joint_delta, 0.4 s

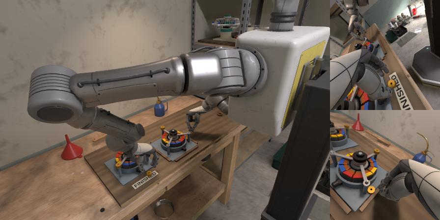R joints 25 46 -76 127 1 -62 83, 433 -66 82, -7 25 -96, 96 26 0, 0, tips 18 45 134, 26 56 136, 7 54 135, -11 44 65. L joints 64 77 -115 126 91 -12 -49, 382 288 68, 0 -1 -100, 0 100 -1, 39, tips 14 -23 134, 25 -78 135, 7 -78 136, -11 -43 71. Torso joints 934. Base. Camera -173 654 709, 67 -58 -47, -67 -74 -4

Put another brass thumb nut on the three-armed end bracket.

R475478510490467474530500t500502499i499498499m500499500r500500500 L500499500500500500500501t500501500i500500500m500500500r500500500 B500500500
